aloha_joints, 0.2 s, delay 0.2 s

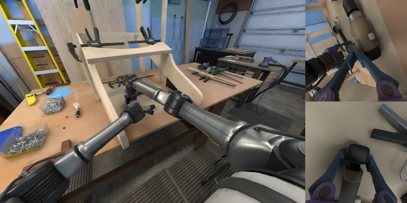R joints 73 10 -55 36 -135 70 20, 761 -209 26, 42 0 -91, 0 -100 1, 52. L joints 60 -14 -72 66 4 -64 151, 608 -195 69, 81 -29 -51, -48 18 -86, 0. Torso joints 173. Camera 115 -41 461, 72 -40 -57, -48 -88 0
[1.053, -0.241, -1.260, 1.146, 0.069, -1.108, 2.627, 0.00, 1.272, 0.170, -0.952, 0.620, -2.350, 1.224, 0.354, 0.52, 0.173]

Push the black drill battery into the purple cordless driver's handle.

[1.043, -0.247, -1.267, 1.114, 0.081, -1.090, 2.625, 0.00, 1.315, 0.111, -0.946, 0.472, -2.338, 1.175, 0.292, 0.42, 0.172]
